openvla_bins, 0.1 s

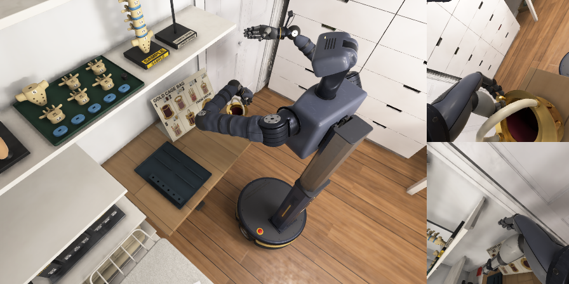R 212 -572 1276, -82 48 -30, -56 -63 54, 96, tips 15 -12 123, 21 106 124, 4 106 125, -13 107 122, -28 104 102. L 195 -238 1480, -9 44 90, -91 34 -25, 10, tips 18 -34 124, 25 -59 126, 4 -60 125, -10 -41 57, -22 -40 52. Base. Camera 2058, 0 -57 -82

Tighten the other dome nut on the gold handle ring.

128 128 128 128 128 128 255 128 128 128 128 128 128 128 128 128 128 128 128 128 128 128 128 128 128 128 142 147 0 127 129 128 128 128 128 128 128 128 128 127 127 128 128 128 128 128 128
